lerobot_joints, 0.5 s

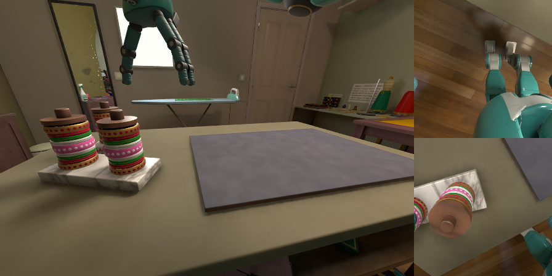R joints 105 58 -60 99 -80 102 33, 484 -132 211, 0 2 -100, -83 -56 -1, 126, tips 0 -75 145, 12 74 147, -12 74 147. L joints 105 68 -36 124 -57 115 0, 328 179 304, 0 0 -100, 0 -100 0, 126, tips 0 75 145, 12 -74 147, -12 -74 147. Torso joints 435. Base. Head -34 20. Camera 181 -52 192, 78 -53 -34, -56 -83 0
{"right_j1.pos": 105.3, "right_j2.pos": 57.6, "right_j3.pos": -59.6, "right_j4.pos": 99.4, "right_j5.pos": -79.8, "right_j6.pos": 102.5, "right_j7.pos": 33.1, "right_grip.pos": 100, "right_thumb_x.pos": 0.0, "right_thumb_y.pos": -74.8, "right_thumb_z.pos": 145.2, "right_index_x.pos": 11.5, "right_index_y.pos": 73.7, "right_index_z.pos": 146.8, "right_middle_x.pos": -11.5, "right_middle_y.pos": 73.9, "right_middle_z.pos": 146.7, "left_j1.pos": 105.2, "left_j2.pos": 68.4, "left_j3.pos": -36.4, "left_j4.pos": 124.2, "left_j5.pos": -56.9, "left_j6.pos": 115.3, "left_j7.pos": 0.4, "left_grip.pos": 100, "left_thumb_x.pos": 0.0, "left_thumb_y.pos": 75.1, "left_thumb_z.pos": 145.4, "left_index_x.pos": 11.5, "left_index_y.pos": -74.0, "left_index_z.pos": 146.6, "left_middle_x.pos": -11.5, "left_middle_y.pos": -74.0, "left_middle_z.pos": 146.6, "t1.pos": 435.0, "forward.pos": 0.0, "left.pos": 0.0, "turn_left.pos": 0.0, "pan.pos": -34.1, "tilt.pos": 20.1}

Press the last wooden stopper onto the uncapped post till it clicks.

{"right_j1.pos": 105.5, "right_j2.pos": 72.7, "right_j3.pos": -61.1, "right_j4.pos": 106.5, "right_j5.pos": -73.9, "right_j6.pos": 101.1, "right_j7.pos": 26.5, "right_grip.pos": 100, "right_thumb_x.pos": 0.0, "right_thumb_y.pos": -74.9, "right_thumb_z.pos": 145.1, "right_index_x.pos": 11.5, "right_index_y.pos": 73.4, "right_index_z.pos": 147.1, "right_middle_x.pos": -11.5, "right_middle_y.pos": 73.9, "right_middle_z.pos": 146.7, "left_j1.pos": 105.0, "left_j2.pos": 68.5, "left_j3.pos": -36.5, "left_j4.pos": 124.2, "left_j5.pos": -57.0, "left_j6.pos": 115.3, "left_j7.pos": 0.3, "left_grip.pos": 100, "left_thumb_x.pos": 0.0, "left_thumb_y.pos": 75.1, "left_thumb_z.pos": 145.4, "left_index_x.pos": 11.5, "left_index_y.pos": -74.0, "left_index_z.pos": 146.6, "left_middle_x.pos": -11.5, "left_middle_y.pos": -74.0, "left_middle_z.pos": 146.6, "t1.pos": 435.5, "forward.pos": 0.0, "left.pos": 0.1, "turn_left.pos": 0.0, "pan.pos": -33.9, "tilt.pos": 20.0}
